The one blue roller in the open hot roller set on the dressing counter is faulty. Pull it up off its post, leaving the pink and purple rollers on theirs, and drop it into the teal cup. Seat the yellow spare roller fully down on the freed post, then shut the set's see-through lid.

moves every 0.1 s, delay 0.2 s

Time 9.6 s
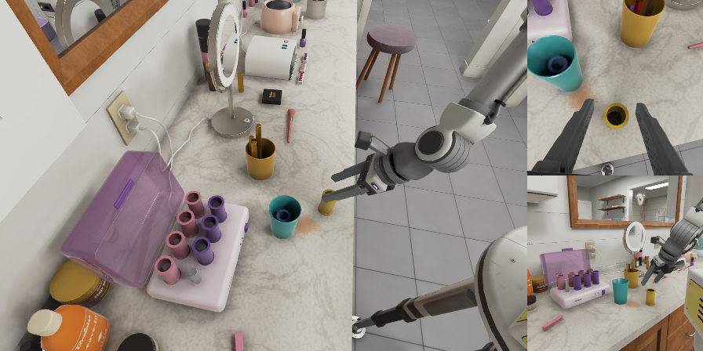C553 R542637344449581527547500588054e619517355

hold
R500501500
R500505501
R501512502
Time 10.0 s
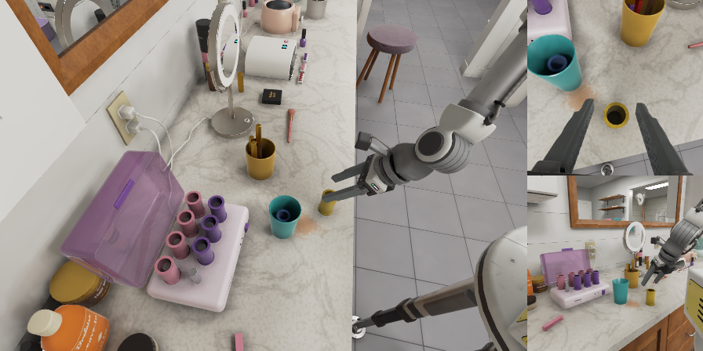C553 R542637344449581527547500588054e619517355

R501520502
R501524501
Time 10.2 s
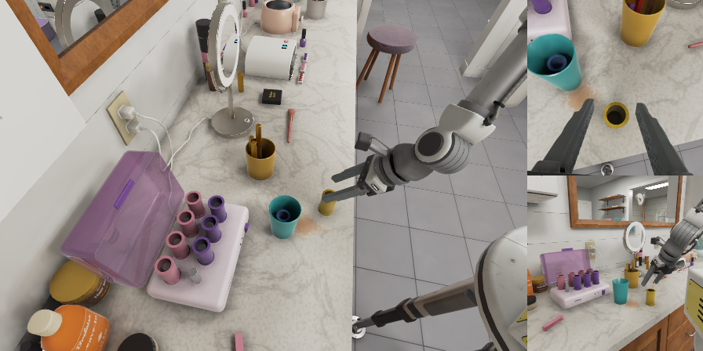C553 R542638345449581527547500588054e619519356

R500522500
R500516500
